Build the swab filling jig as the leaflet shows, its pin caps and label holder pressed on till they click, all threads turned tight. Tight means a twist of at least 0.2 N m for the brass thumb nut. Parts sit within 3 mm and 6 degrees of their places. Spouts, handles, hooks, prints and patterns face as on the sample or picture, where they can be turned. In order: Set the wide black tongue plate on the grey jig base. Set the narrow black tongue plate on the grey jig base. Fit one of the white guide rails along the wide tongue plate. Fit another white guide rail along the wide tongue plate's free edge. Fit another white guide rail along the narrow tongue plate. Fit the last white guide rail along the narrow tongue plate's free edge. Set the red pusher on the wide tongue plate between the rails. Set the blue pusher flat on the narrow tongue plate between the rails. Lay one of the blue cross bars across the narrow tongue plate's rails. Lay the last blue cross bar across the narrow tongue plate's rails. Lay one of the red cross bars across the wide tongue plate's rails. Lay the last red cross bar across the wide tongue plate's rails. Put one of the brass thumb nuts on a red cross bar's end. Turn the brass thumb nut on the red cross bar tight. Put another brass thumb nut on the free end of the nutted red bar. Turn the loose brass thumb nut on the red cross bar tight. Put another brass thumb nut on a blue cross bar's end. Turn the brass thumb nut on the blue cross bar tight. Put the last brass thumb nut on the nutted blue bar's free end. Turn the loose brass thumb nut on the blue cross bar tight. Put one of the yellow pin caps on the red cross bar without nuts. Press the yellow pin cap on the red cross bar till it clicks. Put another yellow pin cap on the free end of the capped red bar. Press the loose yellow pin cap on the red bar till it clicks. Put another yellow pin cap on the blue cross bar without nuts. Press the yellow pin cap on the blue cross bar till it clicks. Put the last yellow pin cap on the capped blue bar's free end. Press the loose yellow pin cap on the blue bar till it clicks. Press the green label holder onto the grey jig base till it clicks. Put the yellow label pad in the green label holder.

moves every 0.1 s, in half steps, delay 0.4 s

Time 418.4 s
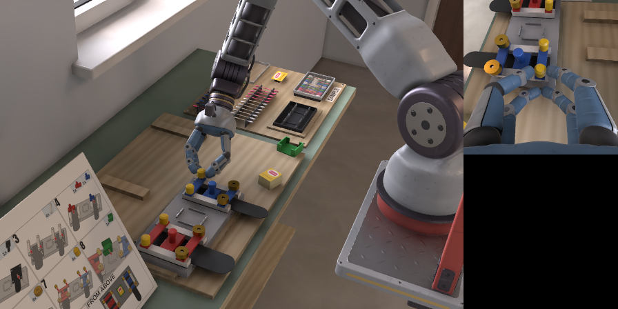C534 R493713538479568430404500529016t518483646i518516647m482507644r482492644e534586547

Rm500505501
Rm500503501r500497501
hold
hold
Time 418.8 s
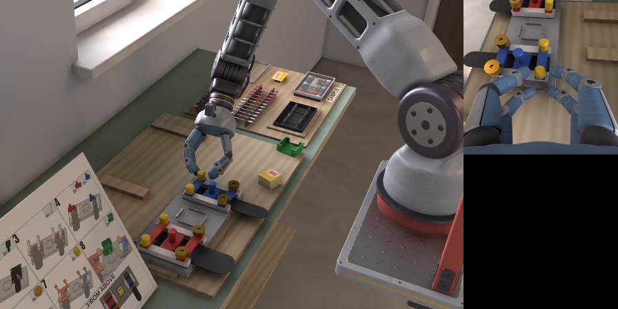C534 R493713538479568430404500529029t518477646i518522646m482519645r482482645e534586547

Rm500501500
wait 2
R500492500
R500484500
R500476500501500498500
R498470499505504494500t500501500i500498500m500499500r500502500
R496468492516512482500t500505500i500495500m500495500r500505500
